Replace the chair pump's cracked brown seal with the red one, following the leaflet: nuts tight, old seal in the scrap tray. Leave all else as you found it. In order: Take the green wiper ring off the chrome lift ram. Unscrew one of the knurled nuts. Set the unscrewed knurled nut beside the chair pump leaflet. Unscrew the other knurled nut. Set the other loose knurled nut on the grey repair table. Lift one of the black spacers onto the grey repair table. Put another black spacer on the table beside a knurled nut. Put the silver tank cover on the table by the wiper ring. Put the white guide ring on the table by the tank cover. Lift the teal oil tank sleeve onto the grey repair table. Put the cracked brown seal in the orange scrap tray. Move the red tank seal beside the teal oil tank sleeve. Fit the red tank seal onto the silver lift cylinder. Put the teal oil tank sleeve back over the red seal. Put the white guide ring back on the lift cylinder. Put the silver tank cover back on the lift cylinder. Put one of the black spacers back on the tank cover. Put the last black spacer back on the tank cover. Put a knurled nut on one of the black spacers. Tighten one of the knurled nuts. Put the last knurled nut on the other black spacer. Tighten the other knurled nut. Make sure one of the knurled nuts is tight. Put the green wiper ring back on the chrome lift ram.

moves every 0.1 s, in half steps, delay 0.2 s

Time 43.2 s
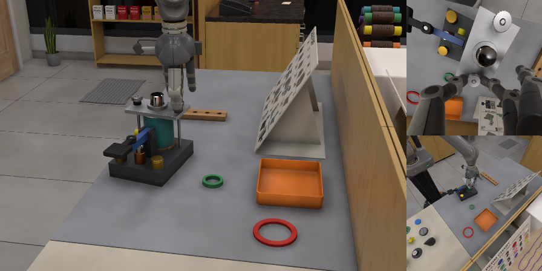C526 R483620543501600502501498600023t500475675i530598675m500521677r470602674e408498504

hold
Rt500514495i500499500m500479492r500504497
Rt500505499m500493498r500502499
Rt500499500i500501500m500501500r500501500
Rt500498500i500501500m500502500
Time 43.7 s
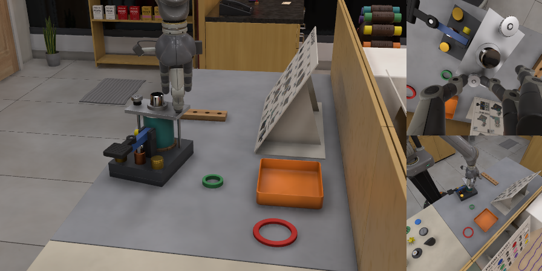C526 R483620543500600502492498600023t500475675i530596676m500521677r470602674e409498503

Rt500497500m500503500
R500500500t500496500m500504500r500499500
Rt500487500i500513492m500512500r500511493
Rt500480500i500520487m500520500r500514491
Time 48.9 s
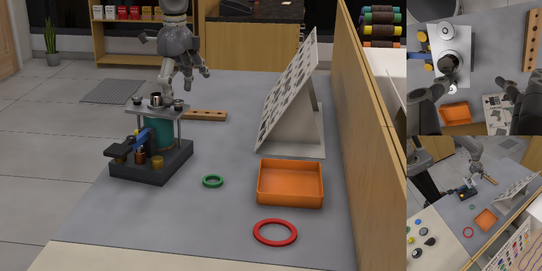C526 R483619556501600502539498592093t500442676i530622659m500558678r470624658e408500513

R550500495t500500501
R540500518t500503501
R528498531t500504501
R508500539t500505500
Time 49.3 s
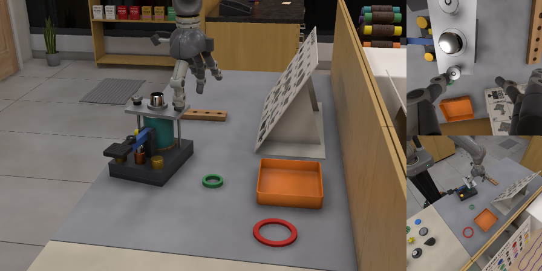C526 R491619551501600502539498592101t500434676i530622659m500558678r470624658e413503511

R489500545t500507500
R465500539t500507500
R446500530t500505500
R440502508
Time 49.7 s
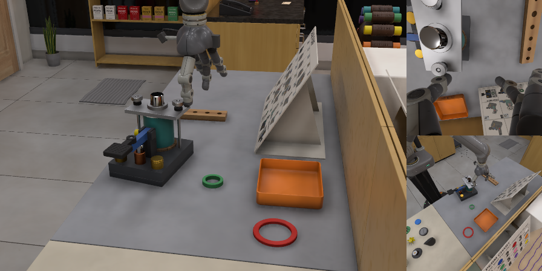C526 R495619559502600501536498593096t500439676i530622659m500558678r470624658e415507515

R454500482t500496500
R475500466t500496500
R491500457t500494500
R511500455t500493500
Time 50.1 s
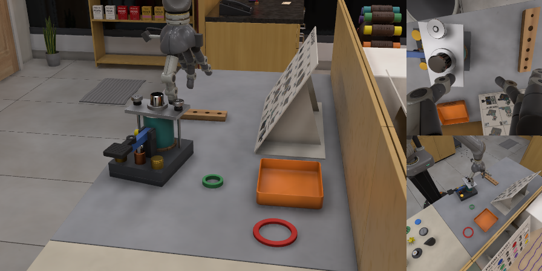C526 R484619560501600501538498593090t500445676i530622659m500558678r470624658e410502516

R532500458t500492500
R550500471
R551500494
R540500518t500502500
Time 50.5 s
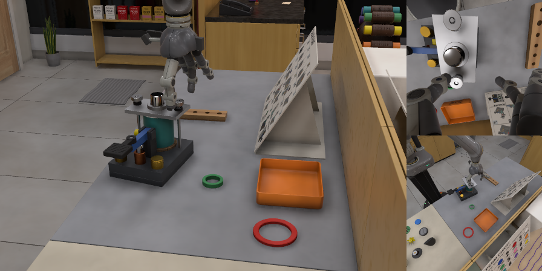C526 R487619552501600502539498592100t500435676i530622659m500558678r470624658e409500512

R527500533t500503500
R506500540t500504500
R492498542t500506500
R484498530t500506500
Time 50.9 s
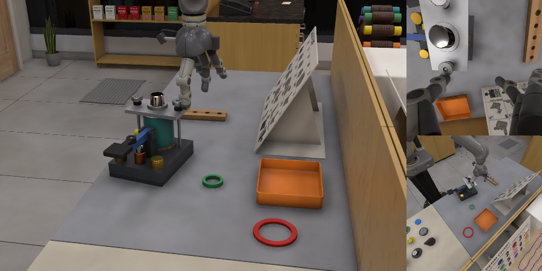C526 R495619555501600501538498592101t500434676i530622659m500558678r470624658e415506513

R485500513t500504500
hold
R494502500
Rt500498500
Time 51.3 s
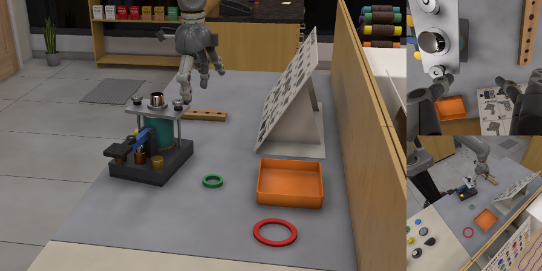C526 R494619560501600501537498593093t500442676i530622659m500558678r470624658e415507516

R490502501t500497500
R473500509
R456500510t500495500
R451500496
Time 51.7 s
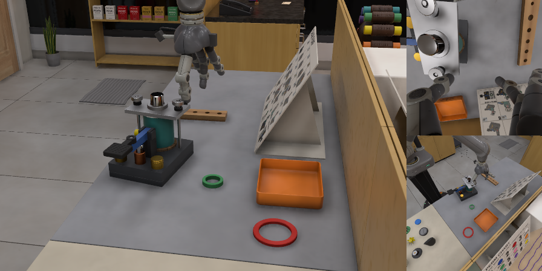C526 R493619561501600501537498593092t500443676i530622659m500558678r470624658e414507516

R459500478t500493500
R475500460t500492500
R494500454t500491500
R516500456
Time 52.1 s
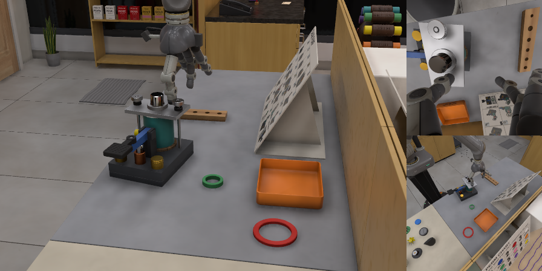C526 R484619560501600502538498593092t500443676i530622659m500558678r470624658e410501515

R535500461
R545500478
R547500498t500502500
R536500519t500503500
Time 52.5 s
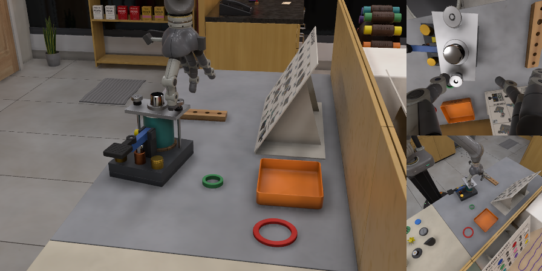C526 R488619551501600502539498592102t500434676i530622659m500558678r470624658e410500511

R524500532t500504500
R504500540t500505500
R482500543t500506500
R461500538t500507500
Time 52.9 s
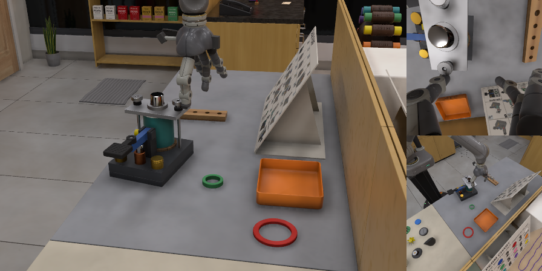C526 R495619556501600501538498593102t500434675i530622659m500558678r470624658e415506513

R444500524e473474511
R440502503e469468501
R456500478t500496500e472468487
R476500462t500496500e481476479
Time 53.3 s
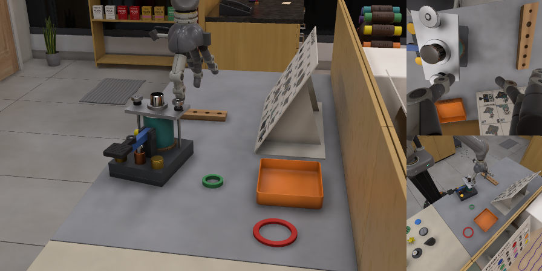C526 R488618563501600501537498593091t500444676i530622659m500558678r470624658e412504517

R497500457t500496500e491486478
R516500458t500495500e504500483
R536500462t500495500
R551500476t500498500
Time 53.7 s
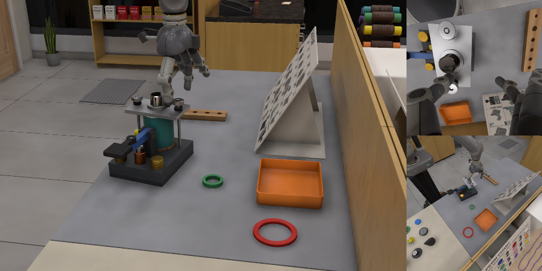C526 R483619556501600502539498592094t500441676i530622659m500558678r470624658e408499514

R550500498
R537498520t500503501
R522498534
R502500541t500504501
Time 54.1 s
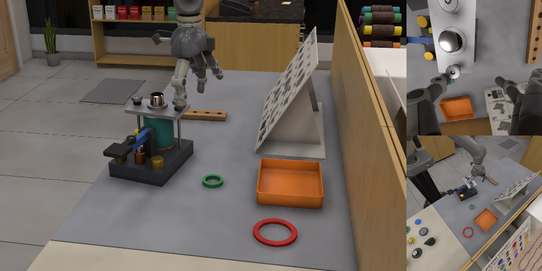C526 R493619552501600502539498592099t500436675i530622659m500558678r470624658e412503512

R484500544
R463502533t500503500
R448502520
R449500497t500496499
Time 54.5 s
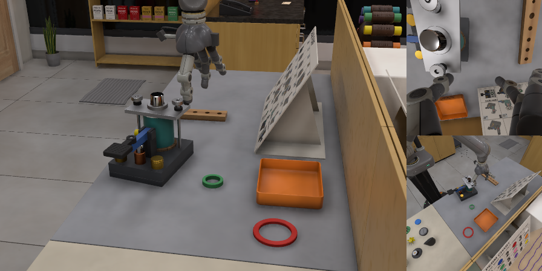C526 R493618560501600501537498593092t500443677i530623659m500558678r470624658e414507516

R461500478t500495499
R478500463t500494499
R495500456
R515500457t500495500
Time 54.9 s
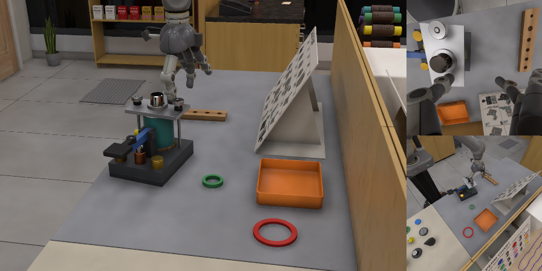C526 R484618561501600502538498592092t500443676i530623659m500558678r470624658e409501516

R534500464
R545500481
R544500501t500503500
R536500519
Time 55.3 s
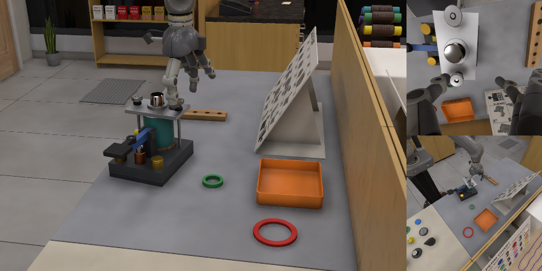C526 R488618551501600502539498592100t500435675i530623659m500558678r470624658e409500512

R522500534t500504500
R502500541t500504501
R482500543t500505501
R463502533
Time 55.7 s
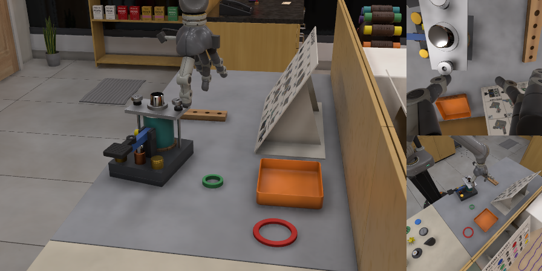C526 R495618556501600501538498593098t500437675i530623659m500558678r470624658e414506514

R448502520
R451500496t500496500
R460500477
R478500463t500495499
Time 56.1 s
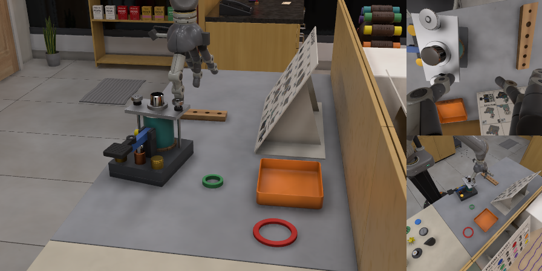C526 R487618562501600501537498593091t500444676i530623659m500558678r470624658e412504517

R495500456t500495499
R515500457t500496499
R527500462t500498500
R518500473
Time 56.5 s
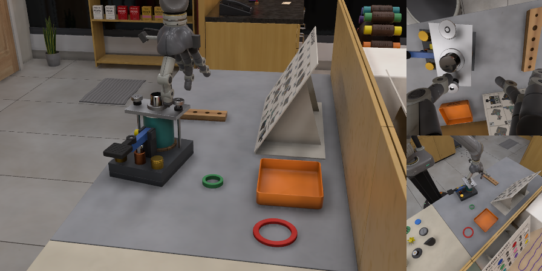C526 R483618555501600502539498592097t500438676i530623659m500558678r470624658e408499514

R498500480t500502500
R487496474t500502500
R485496468t500502500
R487496468
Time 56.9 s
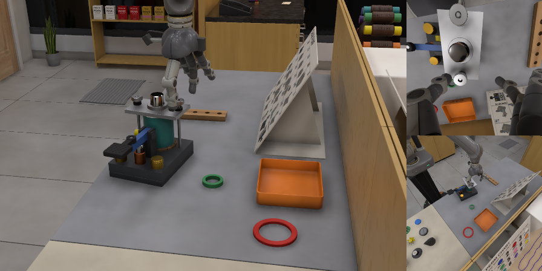C526 R486618549501600502538498592098t500438676i530623659m500558678r470624658e409499511

R490498474
R494498487
hold
hold
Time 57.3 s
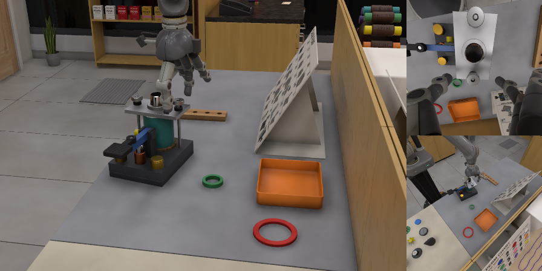C526 R483618543501600502538498592096t500439676i530623659m500558678r470624658e406496507

hold
hold
Rt500505500i500502498m500495500
hold
Rm500495500
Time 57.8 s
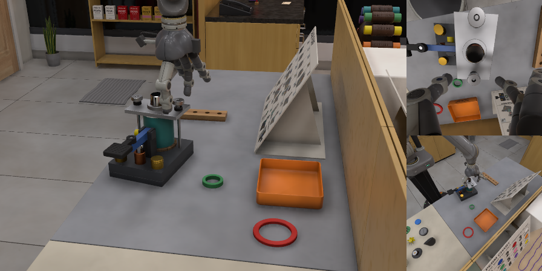C526 R483618543501600502538498592096t500439676i530623659m500558678r470624658e406496507

Rm500495500
Rt500502500m500495500
Rt500503500m500495500
Rt500505500m500495500
